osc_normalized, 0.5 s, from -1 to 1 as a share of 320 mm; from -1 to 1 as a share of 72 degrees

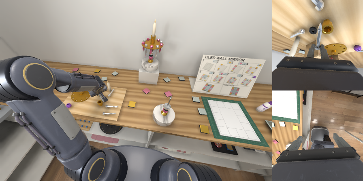R 118 -484 1192, 0 0 -100, -98 -21 0, 110. L 474 351 933, 37 34 -87, -68 73 0, 19. Base. Head 8 49. Camera 49 10 1504, 65 9 -75, 14 -99 0

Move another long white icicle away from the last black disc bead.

[-0.003, 0.001, 0.001, 0.000, 0.000, 0.000, -1.00, -0.255, 0.131, -0.037, -0.001, 0.002, 0.204, 0.73, 0.000, 0.000, 0.000, 0.000, 0.000]
